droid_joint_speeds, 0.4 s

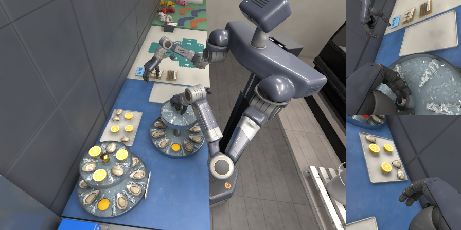R joints 97 52 -68 110 71 -85 -21, 393 -389 187, 0 0 -100, 94 34 0, 59, tips 15 10 124, 24 83 125, 6 83 125, -10 40 66, -21 39 60. L joints 23 57 -68 116 67 -85 -1, 331 -41 216, 0 1 -100, -15 99 1, 20, tips 15 -28 124, 24 -62 125, 7 -64 125, -10 -43 56, -22 -42 51. Torso joints 609. Base. Camera 632 580 910, -27 -63 -73, -94 32 6

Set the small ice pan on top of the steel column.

[0.00, 0.00, 0.00, 0.00, 0.00, 0.00, 0.00, 0.39, 0.000, 0.000, 0.000, 0.000, 0.000, 0.000, 0.000, 0.000, 0.000, 0.000, 0.000, 0.000, 0.000, 0.000, 0.000, 0.03, -0.05, -0.05, -0.01, -0.04, 0.03, -0.04, 0.92, -0.011, 0.071, 0.025, 0.006, -0.040, 0.015, 0.003, -0.035, 0.015, 0.000, 0.000, 0.000, 0.000, 0.000, 0.000, 0.001, 0.000, 0.000, 0.000]
